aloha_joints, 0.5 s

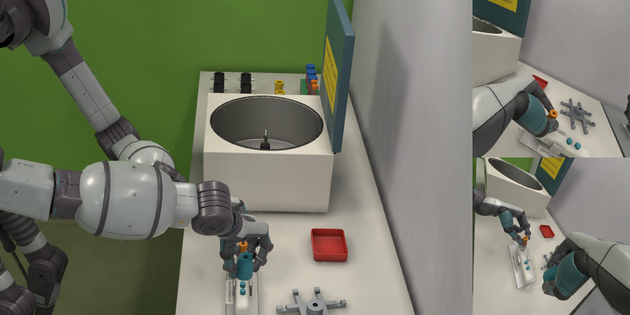R joints 108 50 -105 81 117 -44 -42, 806 -251 195, 0 1 -100, 50 86 0, 30, tips 22 29 153, 30 78 154, 6 80 155. L joints 43 11 -48 102 -24 -73 121, 756 -85 114, 61 -50 -61, -63 -77 0, 7, tips 21 -39 153, 23 -78 155, 9 -55 93. Torso joints 512. Base. Camera 1110 -1410 1215, -23 82 -53, 96 29 3
[0.743, 0.185, -0.829, 1.772, -0.412, -1.268, 2.110, 0.06, 0.021, -0.039, 0.153, 0.023, -0.078, 0.155, 0.009, -0.055, 0.093, 1.885, 0.864, -1.827, 1.410, 2.043, -0.773, -0.730, 0.25, 0.022, 0.029, 0.153, 0.030, 0.078, 0.154, 0.006, 0.080, 0.155, 0.512, 0.000, 0.000, 0.000]

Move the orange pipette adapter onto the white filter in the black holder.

[0.743, 0.185, -0.829, 1.771, -0.412, -1.268, 2.110, 0.00, 0.022, -0.047, 0.151, 0.025, -0.069, 0.153, 0.009, -0.054, 0.086, 1.885, 0.864, -1.827, 1.410, 2.043, -0.773, -0.730, 0.12, 0.021, 0.040, 0.151, 0.029, 0.076, 0.154, 0.007, 0.071, 0.152, 0.512, 0.000, 0.000, 0.000]
